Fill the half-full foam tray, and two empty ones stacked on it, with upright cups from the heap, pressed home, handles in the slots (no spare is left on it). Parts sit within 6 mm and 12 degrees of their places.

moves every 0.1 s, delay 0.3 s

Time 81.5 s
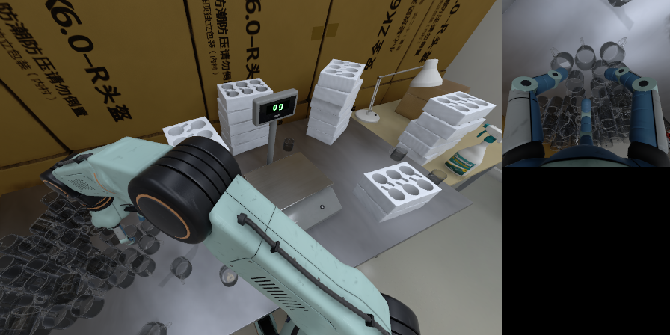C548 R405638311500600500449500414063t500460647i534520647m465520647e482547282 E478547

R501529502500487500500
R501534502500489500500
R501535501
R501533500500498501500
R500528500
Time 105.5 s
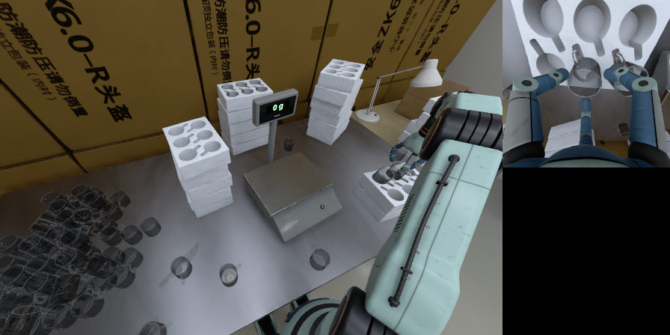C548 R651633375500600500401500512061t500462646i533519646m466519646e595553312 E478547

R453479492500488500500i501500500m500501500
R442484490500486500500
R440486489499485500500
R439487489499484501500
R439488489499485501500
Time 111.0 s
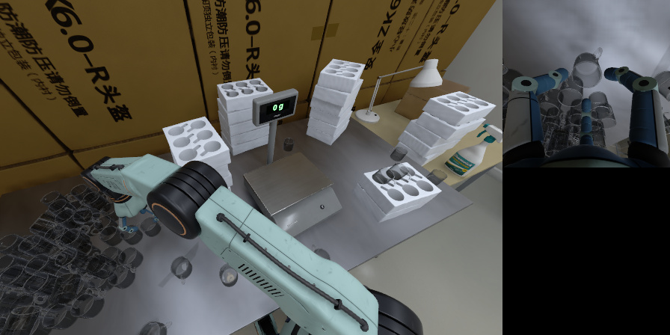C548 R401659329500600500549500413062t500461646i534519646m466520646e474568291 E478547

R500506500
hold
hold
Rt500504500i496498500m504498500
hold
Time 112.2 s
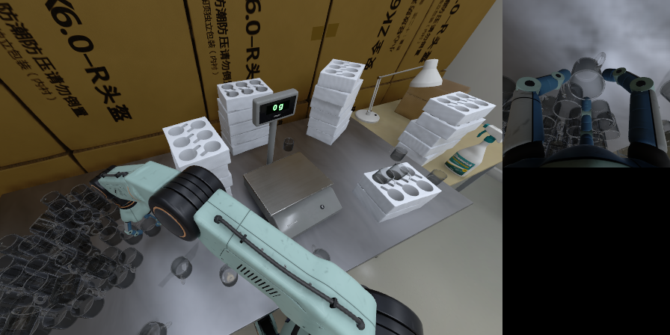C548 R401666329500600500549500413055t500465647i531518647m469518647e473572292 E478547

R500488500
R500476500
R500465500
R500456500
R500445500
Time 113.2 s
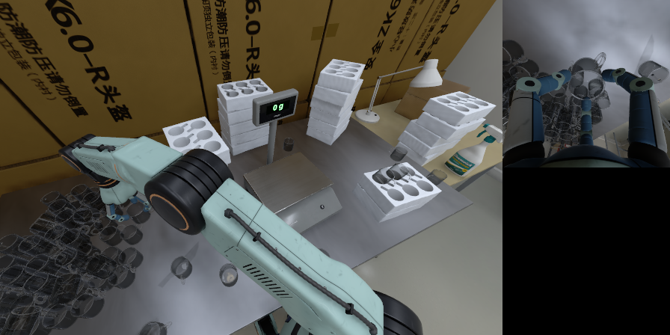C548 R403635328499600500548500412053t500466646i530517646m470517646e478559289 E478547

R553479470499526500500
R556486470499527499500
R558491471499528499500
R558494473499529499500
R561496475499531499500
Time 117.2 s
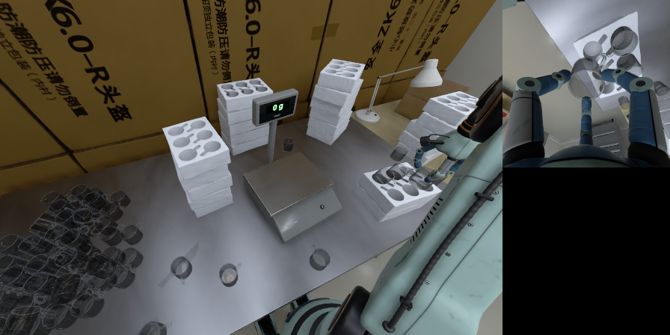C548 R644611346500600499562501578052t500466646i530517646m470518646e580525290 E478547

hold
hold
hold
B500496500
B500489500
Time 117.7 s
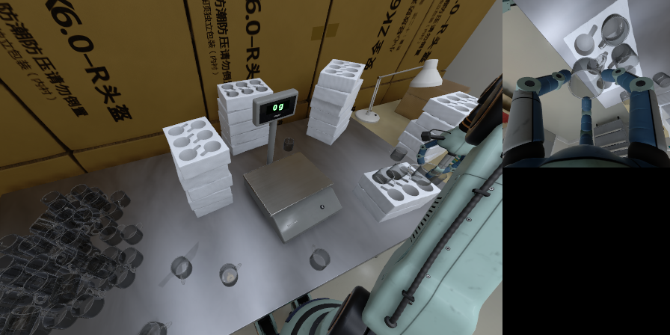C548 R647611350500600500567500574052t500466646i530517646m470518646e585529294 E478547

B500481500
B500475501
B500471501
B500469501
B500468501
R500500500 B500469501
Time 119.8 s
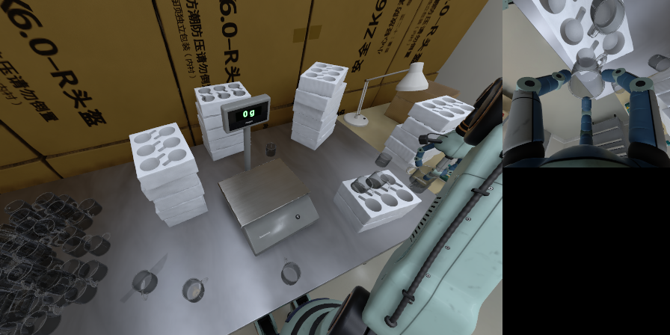C548 R648615350500600500566500575052t500466646i530517646m470518646e585530294 E478547

R500525500
R500520500500500500500
R499515499
R499510499
R500505500
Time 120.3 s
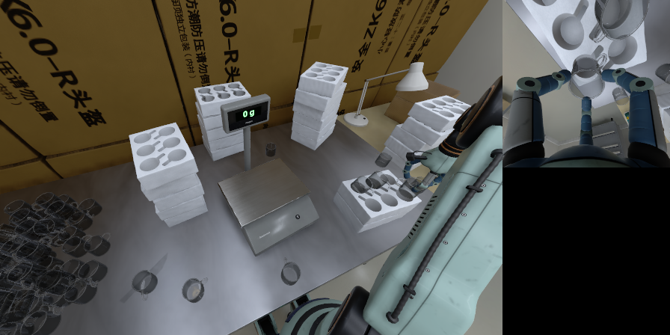C548 R648631350500600500562500578052t500466646i530517646m470518646e588534298 E478547

hold
hold
Rt500507498i492495498m509494497
Rt500502499i497498499m503498499
Rt500499500i501501500m499501500
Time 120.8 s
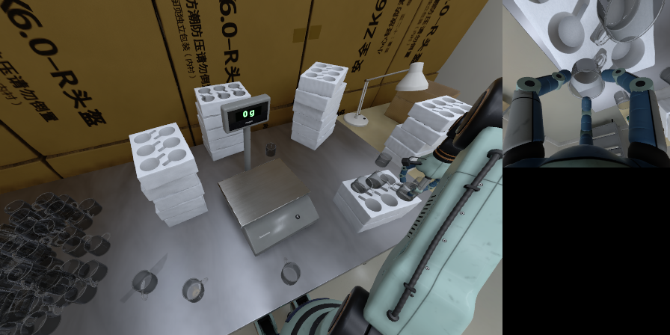C548 R647636350500600500562500578052t500466646i530517646m470518646e589535299 E478547

R500500500t500497500i503502500m497502500
Rt500497500
Rm498501500
Rt500498500i501501500
Ri501501500
R500499500m499500500
R500498500
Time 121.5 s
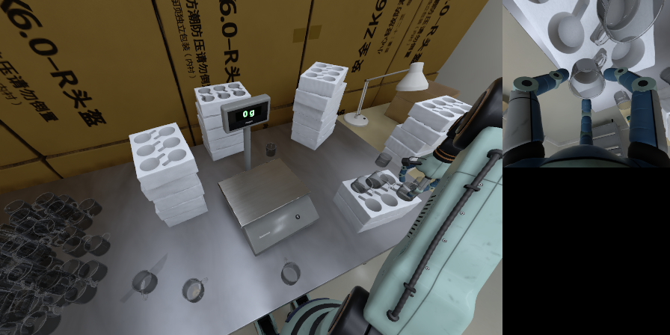C548 R647636350500600500562500578060t500462646i533519646m467519646e589535299 E478547

R500496500t500499500
R500488500
R499478500
R489472498500497500500
R476471496500494500500
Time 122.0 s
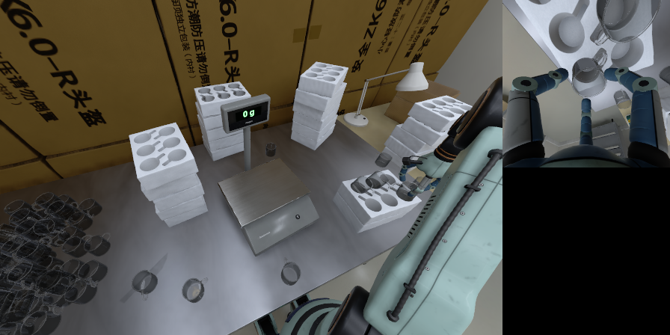C548 R647634350500600500562500578062t500461646i534520646m466519646e589535299 E478547

R460478494500490500500
R446485492500487500500
R439488490499485501500
R438489490499485501500
R438490490500485501500
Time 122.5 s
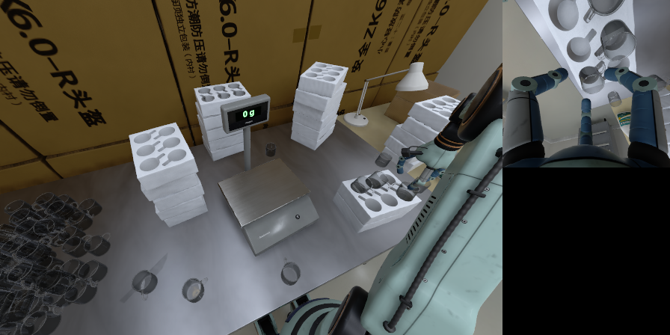C548 R634621348501600500553499585062t500461646i534520646m466519646e579526293 E478547

R438491490500485501500
R437490489499484501500
R437490490499484501500
R437490490499484501500
R439491490500485501500
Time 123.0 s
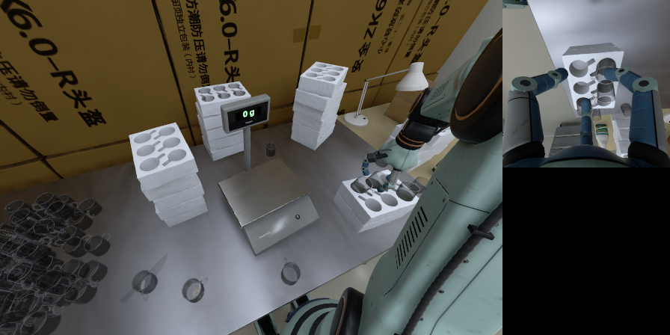C548 R600616342501600500527499596062t500461646i534520646m466519646e558515280 E478547

R438491490500485501500
R437490490499485501500
R438491490499485501500
R438491491500484502500
R438491491500485502500
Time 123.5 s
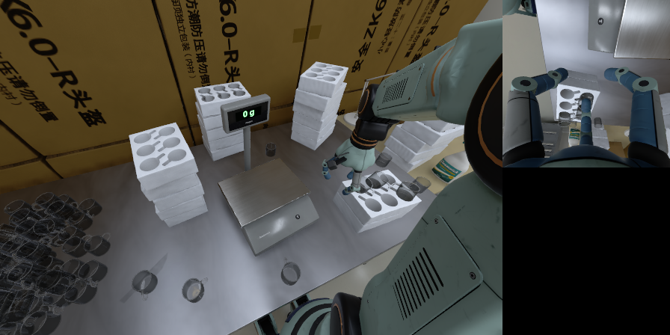C548 R566611336501600500498500600062t500461646i534520646m466519646e545510263 E478547

R436490490500485501500
R436490490499484501500
R437491491499484502500
R437491491499485502500
R436491490500485501500
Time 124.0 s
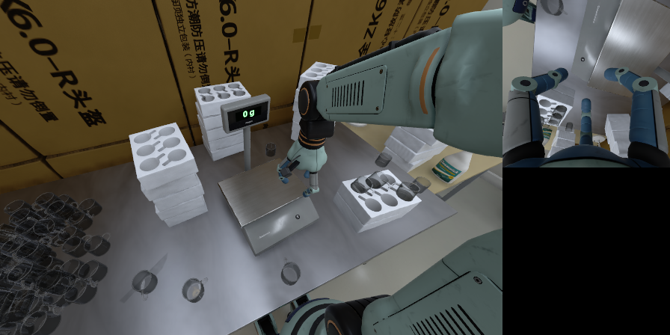C548 R532605330502600501469500595062t500461646i534520646m466519646e545508253 E478547

R437491490500485501500
R435491490499484501500
R435491490499484501500
R435491490499484502500
R436491490499485502500
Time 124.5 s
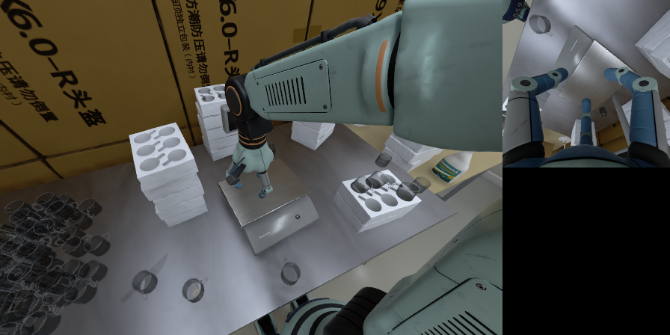C548 R498600325502600501443500582062t500461646i534520646m466519646e545509257 E478547

R436491491500485501500
R435492490500484501500
R436493490499485501500
R436494490499485501500
R436496490500484501500
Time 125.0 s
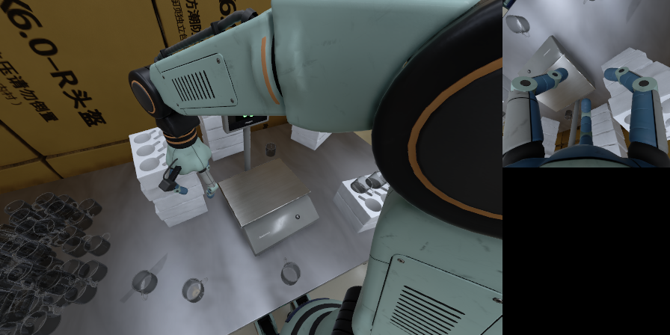C548 R464595319501600500422501562062t500461646i534520646m466519646e532512268 E478547

R435499489500484501500
R439505490500485501500
R444521491500487501500
R453538493500489501500
R466550495500492501500
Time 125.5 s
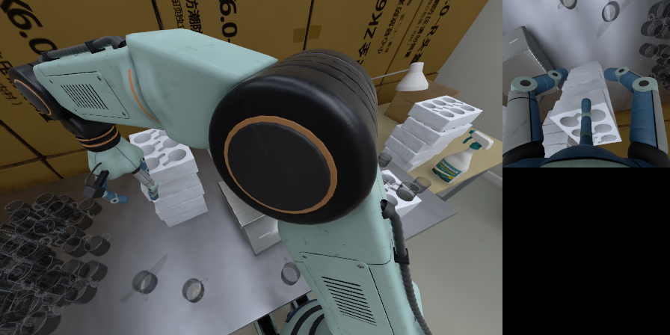C548 R430592314501600500407501537062t500461646i534520646m466519646e509522275 E478547

R478556496500494501500
R484557498500496501500
R486551499500497501500
R489545499500497501500
R491538498500497501500
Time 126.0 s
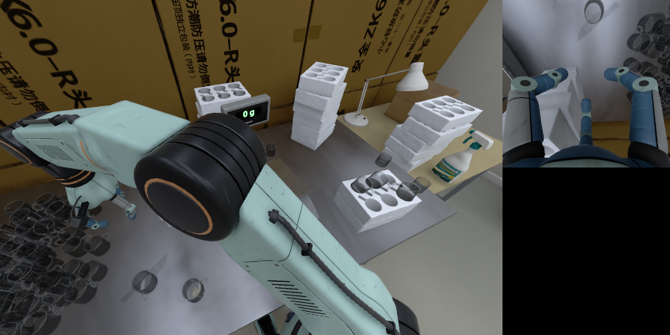C548 R410616310501600500402501521062t500461646i534520646m466519646e489537279 E478547

R493530499
R494522499500499501500
R497512500
R499504500
R500500500
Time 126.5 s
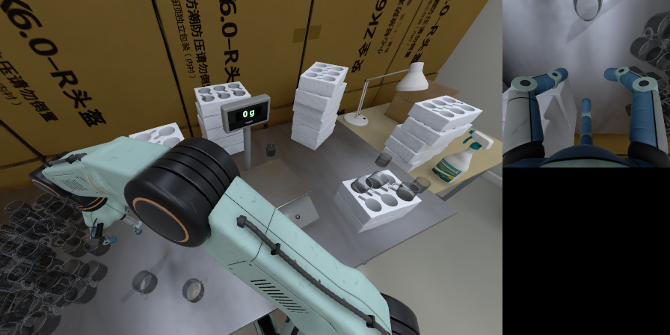C548 R404636309500600500401501517062t500461646i534520646m466519646e481547281 E478547

hold
B500501500
B500504500
B500511500
B500518500
B500524499
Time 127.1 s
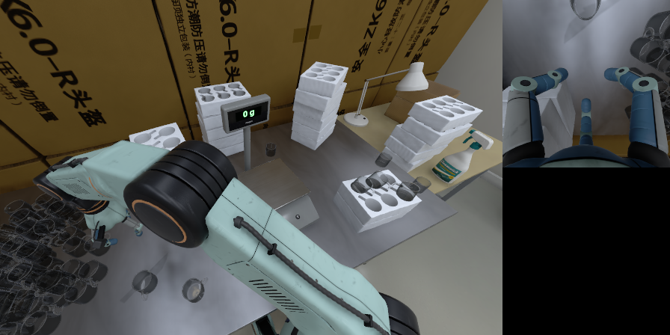C548 R403638309500600500401500516062t500461646i534520646m466519646e480548281 E478547

B500529499
B500531499
B500532500
B501532500
B501529499
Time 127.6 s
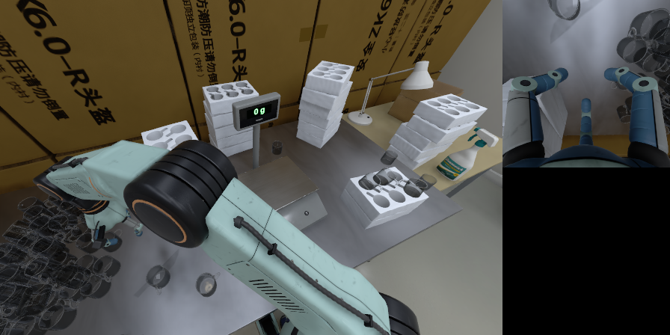C548 R404638309500600500401500516062t500461646i534520646m466519646e482548281 E478547

B500523499
B500517500
B500510500
hold
hold
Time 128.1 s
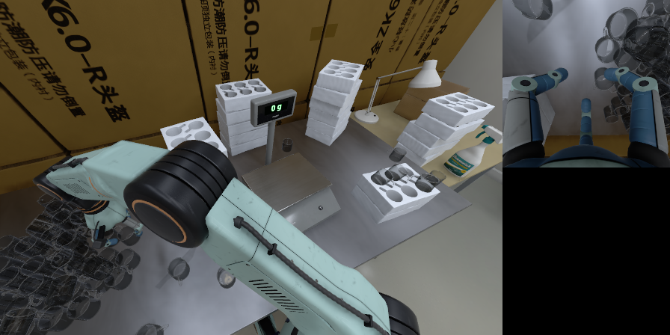C548 R404639309500600500401500516062t500461646i534520646m466519646e482548281 E478547

hold
hold
hold
hold
hold
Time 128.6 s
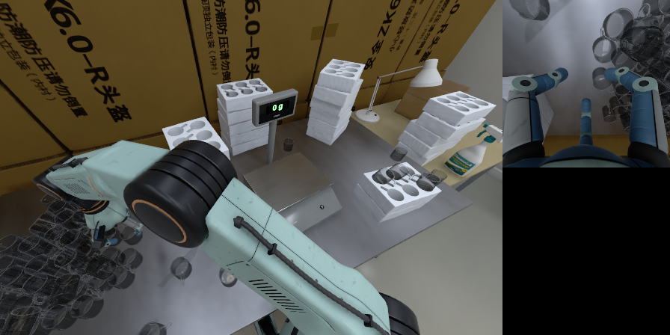C548 R403638309500600500401500516062t500461646i534520646m466519646e480548281 E478547

R500511499
R500523498
R500535499
R500540499
R500540499
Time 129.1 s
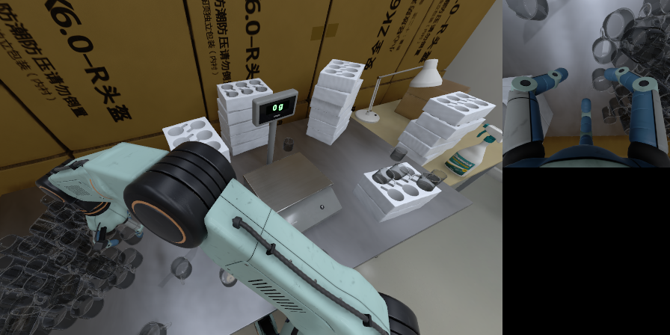C548 R403642309500600500401500516062t500461646i534520646m466519646e480549281 E478547

R501538500
R501534500
R500527500
R500519500
R500513499
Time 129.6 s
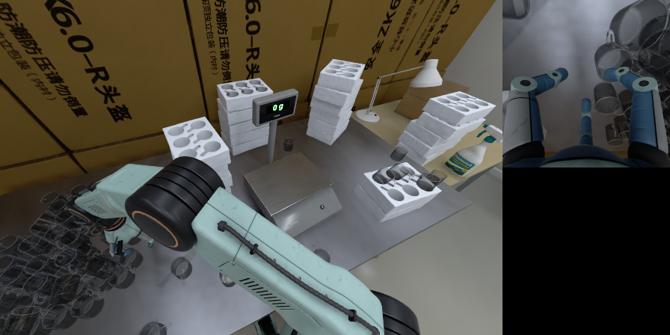C548 R404662309500600500401500516062t500461646i534520646m466519646e475557283 E478547

R500507500
hold
R500500500
hold
hold
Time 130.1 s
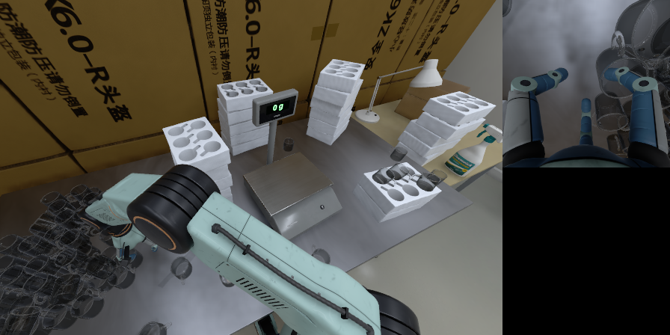C548 R404671309500600500401500516062t500461646i534520646m466519646e473563284 E478547

R503500501
R505500503
R507500505
R509500506
R511500507
R511499507
R511500507
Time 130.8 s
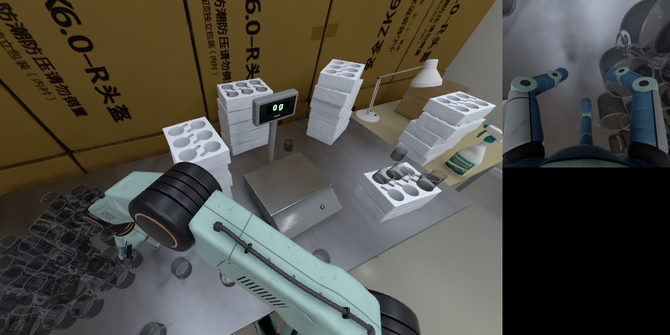C548 R405671310500600500401500516062t500461646i534520646m466519646e474561285 E478547

R510500507
R509500506
R507499505
R503496502
R500492500
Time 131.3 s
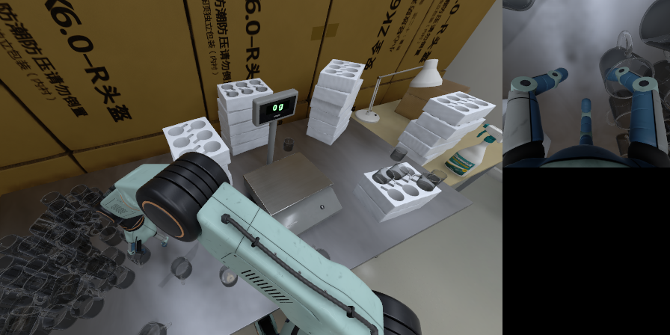C548 R411671314500600500401500516062t500461646i534520646m466519646e477558287 E478547

R499485499
R499477499
R498468499500499500500
R497464497500496500500
R492466492500490500500
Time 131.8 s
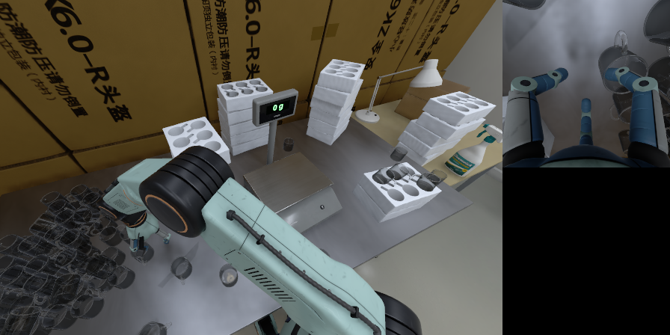C548 R413667315500600500401500516062t500461646i534520646m466519646e479555287 E478547

R486470486500483500500
R484479483500482499500
R484487484500485499500
R486492487500489500500
R490495491500493500500
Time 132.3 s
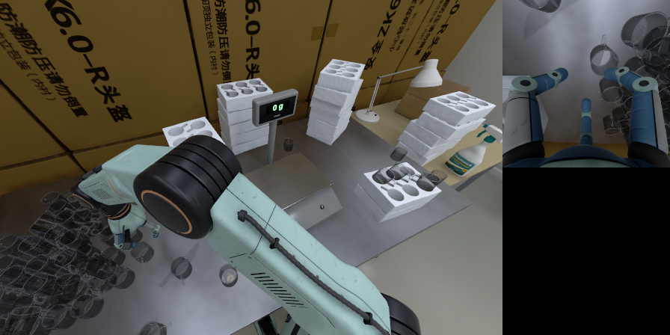C548 R409649311499600500400499501062t500461646i534520646m466519646e482548283 E478547

R495497495
R499499498
hold
hold
R500510502500505500500
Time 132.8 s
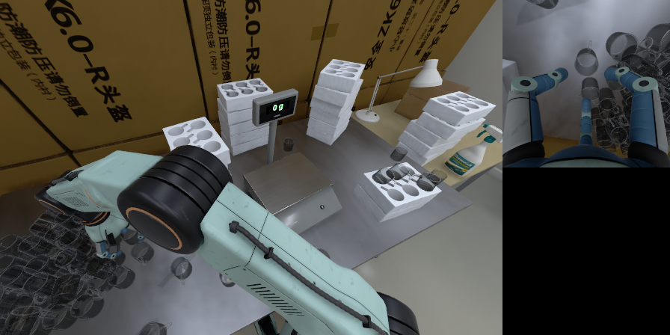C548 R403644305500600500401500483062t500461646i534520646m466519646e479549279 E478547

R501520503500509500500
R501530502500507500500
R500533501500503501500
R501532500
R501526500
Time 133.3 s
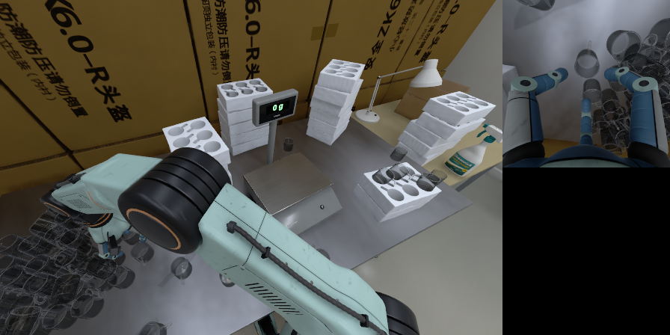C548 R404649305501600500401501490062t500461646i534520646m466519646e478551280 E478547

R501520500
R500513500
R500507500
hold
hold
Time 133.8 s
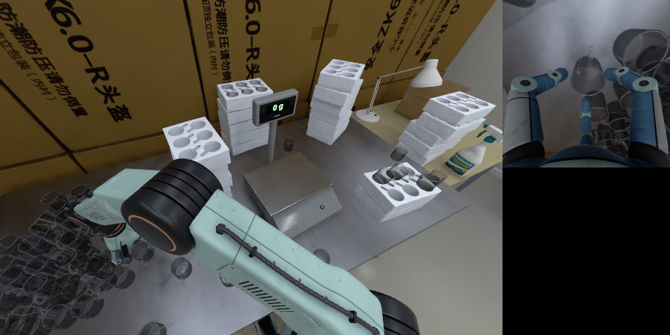C548 R404664306500600500400500492062t500461646i534520646m466519646e475558282 E478547

Rt500505500i496498500m504498500
Rt500509500
Rt500504500
Rt500504500i500499500m501500500
Rt500502499i496497499m504497499
Rt500506499i491494498m509494498
